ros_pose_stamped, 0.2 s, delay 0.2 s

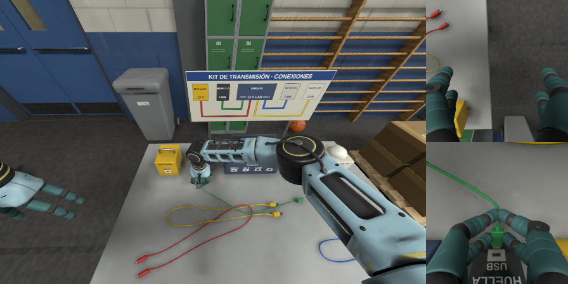R 482 51 47, 5 0 -100, -1 100 0, 0, tips 19 -2 131, 19 7 131, -19 14 130, -19 -13 130. L 286 429 254, 0 0 -100, 0 100 0, 112, tips 19 66 131, 19 -66 131, -19 -66 131, -19 66 131. Base. Camera 135 2 640, 71 -1 -70, -1 -100 0
right_pose: {position: {x: 0.4822, y: 0.0511, z: 0.0468}, orientation: {x: -0.005, y: 1.000, z: 0.001, w: 0.025}}
right_gripper: {position: 0.0000}
right_thumb: {thumb_x: 0.0188, thumb_y: -0.0024, thumb_z: 0.1306}
right_index: {index_x: 0.0186, index_y: 0.0067, index_z: 0.1312}
right_middle: {middle_x: -0.0186, middle_y: 0.0140, middle_z: 0.1302}
right_ring: {ring_x: -0.0186, ring_y: -0.0131, ring_z: 0.1298}
left_pose: {position: {x: 0.2860, y: 0.4294, z: 0.2539}, orientation: {x: 0.001, y: 1.000, z: 0.001, w: 0.001}}
left_gripper: {position: 0.1117}
left_thumb: {thumb_x: 0.0186, thumb_y: 0.0660, thumb_z: 0.1311}
left_index: {index_x: 0.0186, index_y: -0.0660, index_z: 0.1311}
left_middle: {middle_x: -0.0186, middle_y: -0.0660, middle_z: 0.1311}
left_ring: {ring_x: -0.0186, ring_y: 0.0660, ring_z: 0.1311}
base: {forward: 0.0000, left: 0.0000, turn_left: 0.000}

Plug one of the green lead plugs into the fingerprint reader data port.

right_pose: {position: {x: 0.4921, y: 0.0486, z: 0.0486}, orientation: {x: -0.031, y: 0.999, z: 0.001, w: 0.028}}
right_thumb: {thumb_x: 0.0187, thumb_y: 0.0281, thumb_z: 0.1073}
right_index: {index_x: 0.0186, index_y: -0.0361, index_z: 0.0932}
right_middle: {middle_x: -0.0186, middle_y: -0.0272, middle_z: 0.0989}
right_ring: {ring_x: -0.0186, ring_y: 0.0270, ring_z: 0.0992}
left_pose: {position: {x: 0.2857, y: 0.4293, z: 0.2540}, orientation: {x: 0.001, y: 1.000, z: 0.002, w: 0.001}}
left_thumb: {thumb_x: 0.0186, thumb_y: 0.0661, thumb_z: 0.1310}
left_index: {index_x: 0.0186, index_y: -0.0661, index_z: 0.1310}
left_ring: {ring_x: -0.0186, ring_y: 0.0661, ring_z: 0.1310}
base: {forward: 0.0001, left: 0.0000, turn_left: 0.000}
